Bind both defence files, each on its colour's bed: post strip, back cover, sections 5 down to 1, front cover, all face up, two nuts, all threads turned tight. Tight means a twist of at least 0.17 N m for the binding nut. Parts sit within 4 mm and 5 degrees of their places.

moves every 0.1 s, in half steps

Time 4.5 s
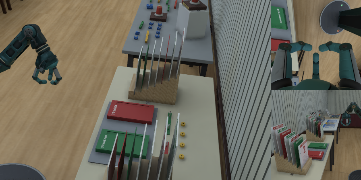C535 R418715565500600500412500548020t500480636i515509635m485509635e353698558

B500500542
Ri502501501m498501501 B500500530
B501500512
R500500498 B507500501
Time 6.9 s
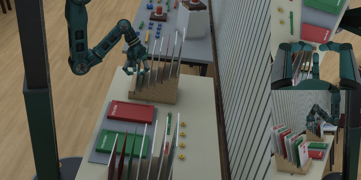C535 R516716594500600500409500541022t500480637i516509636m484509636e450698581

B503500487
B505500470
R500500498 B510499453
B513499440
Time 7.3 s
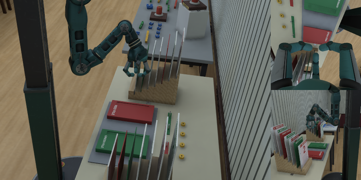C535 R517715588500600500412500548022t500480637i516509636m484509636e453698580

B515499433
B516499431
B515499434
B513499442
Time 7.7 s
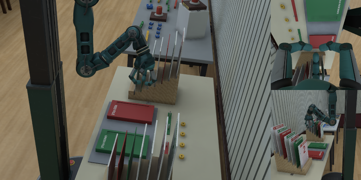C535 R525716571500600500423500564022t500480637i516509636m484509636e459698577

B509499455
B506500471
hold
R499498503
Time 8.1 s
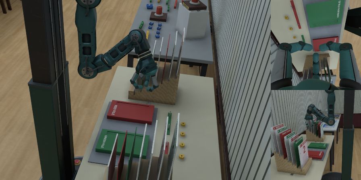C535 R527716563500600500430500571022t500480637i516509636m484509636e462698575

hold
hold
hold
hold
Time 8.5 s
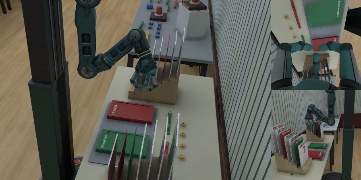C535 R526715564500600500430500571022t500480637i516509636m484509636e462698575

R515514511500492500500t500499500i501501500m499501500
R530528527501484502500
R544544543501476502500
R557556553501472502500
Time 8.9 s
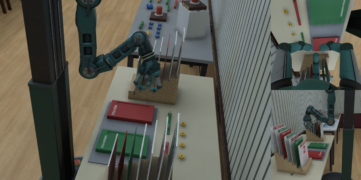C535 R532721569499600500423499564024t500479637i517510636m483510636e463698575

R565568563502466499500
R571574569502464499500
R570576572502464499500
R570578572502464499500
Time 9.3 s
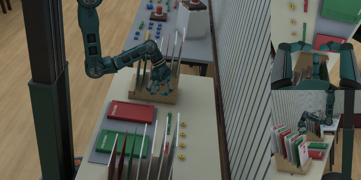C535 R546736582498600500409498542024t500479637i517510636m483510636e470698576

R568582571501464497500
R565584569501466497500
R560588567500468496500
R556592562502470495500
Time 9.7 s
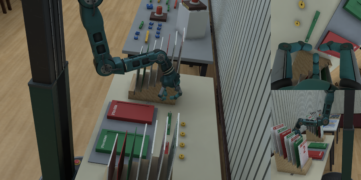C535 R560754597498600499402498519024t500479637i517510636m483510636e481696580

R545594549502476495500
R533590537501482497500
R519576521
R507558508501496497500
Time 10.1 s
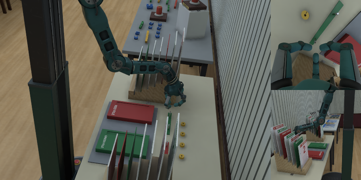C535 R567772605499600500400499506024t500479637i517510636m483510636e491693585

R502532499
R499510498
hold
hold
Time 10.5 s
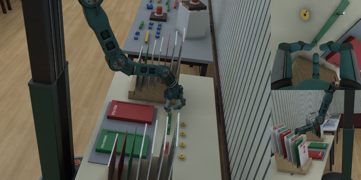C535 R567776605500600500400500505024t500479637i517510636m483510636e492692585

R499512503
R498526505
R497534503
R498532501
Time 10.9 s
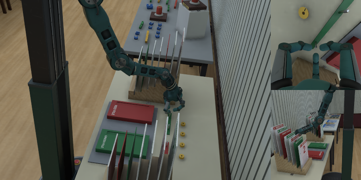C535 R567780606500600500400500505024t500479637i517510636m483510636e495691586

R500526500
R500516500
R500510500
hold
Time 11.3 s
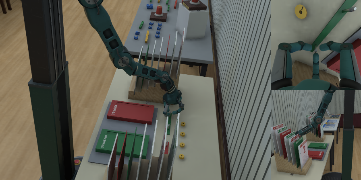C535 R566785606500600500400500505024t500479637i517510636m483510636e497690588

hold
hold
Rt500503500i498499500m502499500
Rt500506500i496498500m504498500
hold
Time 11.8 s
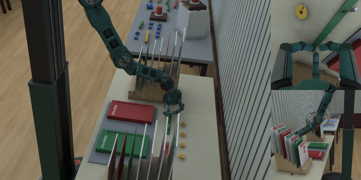C535 R566785606500600500400500505018t500483637i515509636m485509636e498690588

Rt500505500i496498500m504498500
Rt500504500i496498500m504498500
Rt500504500i496498500m504498500
Rt500504500i496498500m504498500
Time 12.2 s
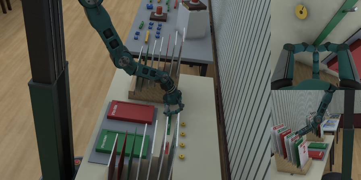C535 R566785606500600500400500505008t500488637i511506636m489506636e498690588

Rt500505500i496498500m504498500
Rt500505500i496498500m504498500
Rt500499500i500500499m504498500
Rt500501499i499499499m501500499
Rt500507494i490494492m509495492
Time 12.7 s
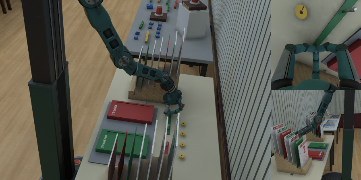C535 R566785606500600500400500505003t500490637i510506637m492504637e498690588

Rt500514489i483490485m515491485
hold
R500498500t500511491m514492487
hold
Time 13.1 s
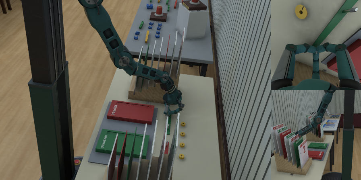C535 R566785606500600500400500505001t500493636i509505636m493504635e498690588

hold
hold
R501490497
R501474497
R502454499
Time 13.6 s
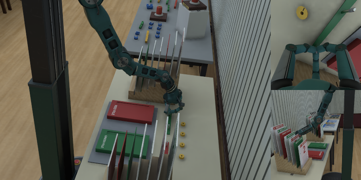C535 R567782606500600500400500505001t500493636i509505636m493504635e496691587

R498440501
R498442501
R498458501t500513490i482489483m516491485
R500478500t500514489i480488481m518490483
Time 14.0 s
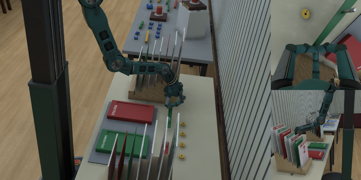C535 R566771606500600500400500505000t500493636i509505636m493504635e490693585

Rt500516487i478487478m520489480
hold
hold
R487492483500512500500
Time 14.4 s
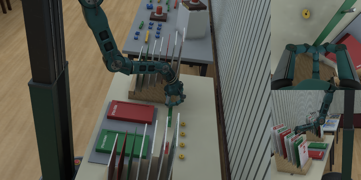C535 R566770606500600500400500505000t500493636i509505636m493504635e490693585

R472486466500528500500
R454480447499544498500
R443474436497556497500
R433470425497564497500
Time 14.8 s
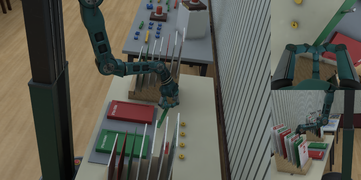C535 R558766596501600500406501533000t500493636i509505636m493504635e479696580

R428466418497570497500
R423468416496572495500
R424472418493572494500
R422476418492574495500
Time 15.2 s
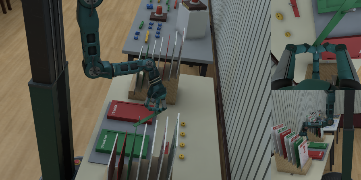C535 R542760579505600496434506575000t500493636i509505636m493504635e465698575

R423482420492574495500
R421494423491574493500
R425506426489574494500
R437528436490564495500
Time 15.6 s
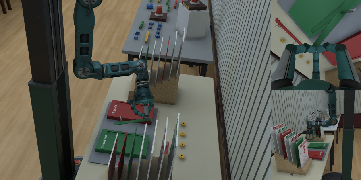C535 R526758562506599488483513598000t500493636i509505636m493504635e455697573

R454548451492552495500
R473558474495530498500
R490552491
R500532500
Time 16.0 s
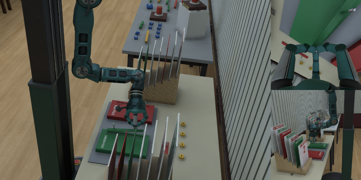C535 R520768555505598483507517598000t500493636i509505636m493504635e455697574

hold
R500500500t500514489i480488480m519490483
Rt500511492i484490485m515492487
R500500500i484490485m515492487
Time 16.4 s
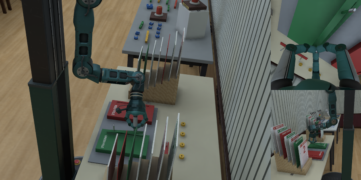C535 R520770555505598483507517598000t500493636i509505636m493504636e455697574

R503508501i484490485m515492487
R504514500i484490485m515492487
R504514500500502500500
R502512499
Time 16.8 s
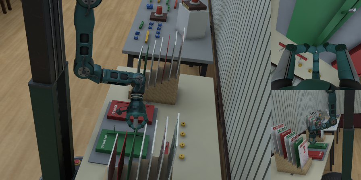C535 R520772555505598482507517598000t500493636i509505636m493504636e457697574

R500510500501504502500
R500510500501506504500
R500510500502506506500t500512491i482489482m517491485
R500510500502506506500t500514489i480488480m519490483
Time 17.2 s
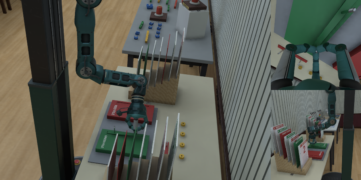C535 R520775555502599483510517598000t500493636i509505636m493504636e460698574

R498512501501504508500t500516487i478487477m520489480
R498512501501502508500m520489480
R499510503501500508500i478487477m520489480
R499510503502498506500m520489480
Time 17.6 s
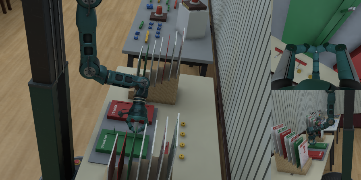C535 R520777556497599484511516598000t500493636i509505636m493504636e463698575

R499506503502494506500
R497504503505494502500
R498504505509494501500
R497504503513494499500
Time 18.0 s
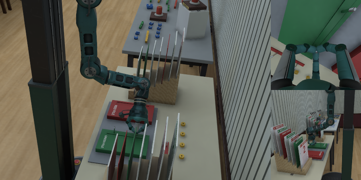C535 R521778556495599487507513599000t500493636i509505636m493504636e464698575

R499504496517496500500
R500506494517498500500
R499506496511500500500
R500504500
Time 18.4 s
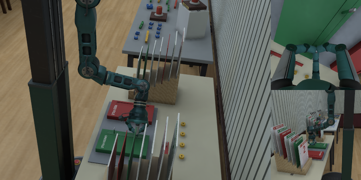C535 R520778556496600497505503600000t500493636i509505636m493504636e462698575

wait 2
Rt500508494i488492490m511494491
Rt500500499i499500500m501500500
Rt500499500i501500500m499500500
Rt500498500i501501500m498501500
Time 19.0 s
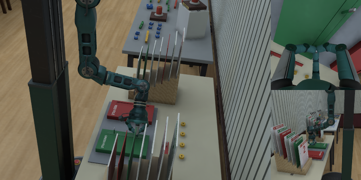C535 R520778556496600498505503600002t500491636i509505637m493504636e462698575

Rt500498500i502501500m498501500
Rt500497500i502501500m497501500
Rt500490500i508504499m493504500
R500500500t500486501i510506500m489506501
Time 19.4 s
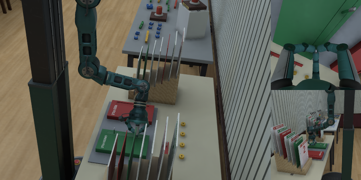C535 R520779556495600498505503600009t500487636i512507636m489506636e462698575

Rt500489500i508505500
hold
Rt500499500
hold
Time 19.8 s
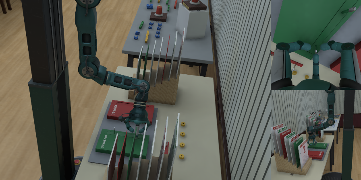C535 R520779556496600498505503600030t500477637i520512636m480511637e462698575

hold
hold
R500488500
R500468500
R501448508500496500500
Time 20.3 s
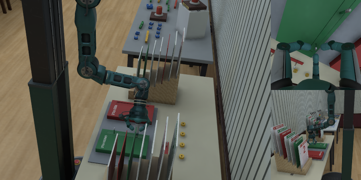C535 R521774556496600498505503600030t500477637i520512636m480512637e461698575

R504430522499488498500
R510416543497478497500
R514406565496468495500
R519404583495462493500
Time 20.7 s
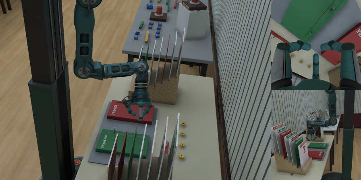C535 R523756566500600495487505599030t500477637i520512636m480512637e457697574

R519406594493458494500
R518412602493454494500
R517416607495452491500
R518422609494452489500
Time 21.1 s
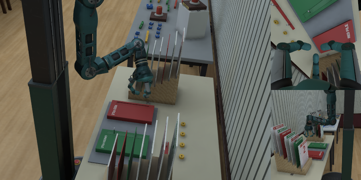C535 R527738587508599490457512589030t500477637i520512636m480512637e460698573

R517424611494454489500
R514426616494454489500
R513430617493454488500
R510434616493456488500
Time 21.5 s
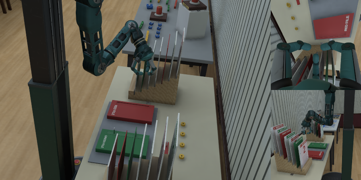C535 R530723611520597489431522569030t500477637i520512636m480512637e468697580

R508436617493458488500
R507438619493458488500
R505442620491458486500
R504448623491458486500
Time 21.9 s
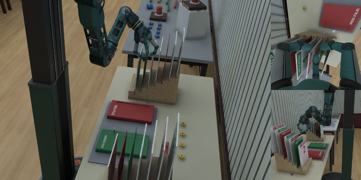C535 R532710636533594490416533544030t500477637i520512636m480512637e474695595

R504456627490458485500
R503478621488460485500
R501508609489462487500
R498534580492472490500
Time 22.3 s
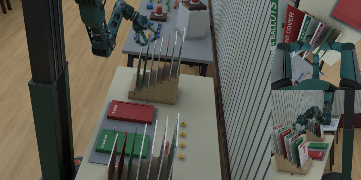C535 R532707661544590493412544516030t500477637i520512636m480512637e474690609

R499550541496486495500
R500544511
R499524498503498501500
R499508498
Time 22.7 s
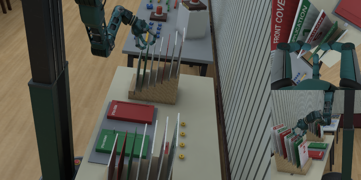C535 R532714664545589494412546512030t500477637i520512636m480512637e473690609

hold
hold
Rt500508505
hold
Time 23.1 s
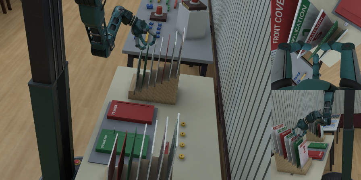C535 R532714664545589494412545512028t500480639i520512636m480512637e473690609

Rt500507505
Rt500502503
hold
Rt500499502
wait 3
R501518502
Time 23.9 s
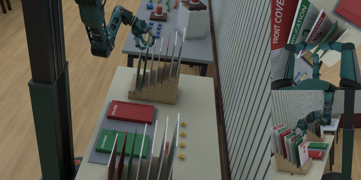C535 R532714664545589494412545512025t500483645i520512636m480512637e473690609

R499536503
R498544501
R498542501
R500532500t500500499
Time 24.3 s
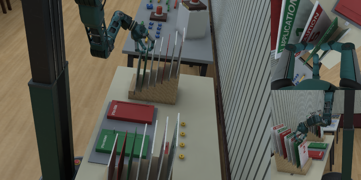C535 R532722664545589494412546512025t500484644i520512636m480512637e473691607

R500520500t500499498
R500510500t500497498
Rt500495499
Rt500496498
